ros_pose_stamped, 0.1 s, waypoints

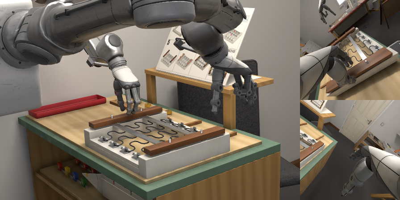R 505 -396 235, 0 0 -100, 100 -1 0, 104, tips 9 -10 133, 26 112 135, 7 113 135, -11 43 72. L 520 127 111, 0 -1 -100, 0 100 -1, 39, tips 14 -23 134, 26 -78 136, 7 -79 136, -11 -43 70. Base. Camera -353 -1279 592, 55 79 -26, 81 -58 -5
right_pose: {position: {x: 0.5054, y: -0.3957, z: 0.2349}, orientation: {x: -0.710, y: -0.704, z: 0.000, w: 0.000}}
right_gripper: {position: 0.1037}
right_thumb: {thumb_x: 0.0087, thumb_y: -0.0101, thumb_z: 0.1330}
right_index: {index_x: 0.0259, index_y: 0.1122, index_z: 0.1349}
right_middle: {middle_x: 0.0065, middle_y: 0.1127, middle_z: 0.1353}
right_ring: {ring_x: -0.0110, ring_y: 0.0431, ring_z: 0.0716}
left_pose: {position: {x: 0.5202, y: 0.1271, z: 0.1106}, orientation: {x: 0.001, y: -1.000, z: 0.004, w: 0.000}}
left_gripper: {position: 0.0394}
left_thumb: {thumb_x: 0.0140, thumb_y: -0.0229, thumb_z: 0.1339}
left_index: {index_x: 0.0256, index_y: -0.0783, index_z: 0.1356}
left_middle: {middle_x: 0.0066, middle_y: -0.0788, middle_z: 0.1356}
left_ring: {ring_x: -0.0106, ring_y: -0.0434, ring_z: 0.0702}
base: {forward: 0.0000, left: 0.0000, turn_left: 0.000}

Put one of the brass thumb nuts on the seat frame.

right_pose: {position: {x: 0.5050, y: -0.3963, z: 0.2348}, orientation: {x: -0.707, y: -0.707, z: 0.001, w: 0.000}}
right_thumb: {thumb_x: 0.0088, thumb_y: -0.0099, thumb_z: 0.1331}
right_index: {index_x: 0.0249, index_y: 0.1122, index_z: 0.1349}
right_ring: {ring_x: -0.0108, ring_y: 0.0431, ring_z: 0.0723}
left_pose: {position: {x: 0.5234, y: 0.1324, z: 0.1180}, orientation: {x: -0.002, y: -1.000, z: -0.001, w: 0.002}}
left_gripper: {position: 0.0390}
left_thumb: {thumb_x: 0.0137, thumb_y: -0.0235, thumb_z: 0.1339}
left_index: {index_x: 0.0256, index_y: -0.0779, index_z: 0.1356}
left_middle: {middle_x: 0.0065, middle_y: -0.0784, middle_z: 0.1356}
left_ring: {ring_x: -0.0106, ring_y: -0.0435, ring_z: 0.0706}
base: {forward: -0.0005, left: 0.0000, turn_left: 0.000}
